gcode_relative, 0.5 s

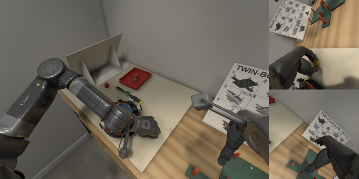R 528 -232 1074, 0 0 -100, 100 0 0, 96, tips 15 -12 123, 21 106 124, 4 106 125, -13 107 122, -28 104 102. L 490 -5 869, 18 16 -97, -67 74 0, 17, tips 15 -31 124, 24 -62 125, 6 -64 125, -10 -40 59, -21 -40 54. Base. Camera 282 -162 1398, 51 53 -68, 67 -74 -8

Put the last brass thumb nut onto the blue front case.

T2 G91 G1 X1.4 Y3.5 Z31.4 A0.0 B0.1 C3.5 S1.4
T2 M100 (thumb) 0.1 -2.2 -0.4
T2 M100 (index) 0.1 1.3 -0.3
T2 M100 (ring) 0.3 -1.6 -0.7
T2 M100 (little) -0.2 -0.8 -1.2
